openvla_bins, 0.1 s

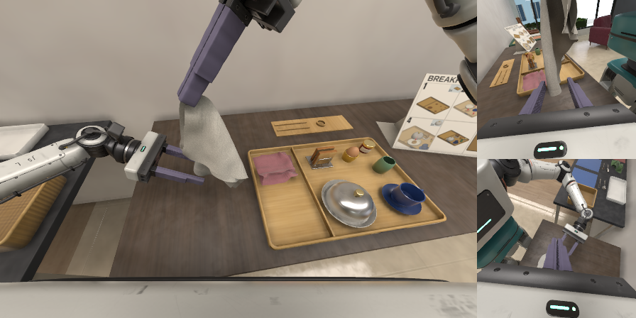R -70 -94 229, -60 66 45, -37 -73 57, 2. L -101 32 442, 93 29 23, -9 78 -62, 56. Base. Head 0 52. Camera 1360, 0 -62 -78

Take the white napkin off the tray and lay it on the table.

128 128 128 128 128 128 0 129 128 129 128 128 128 112 128 128 128 128 128
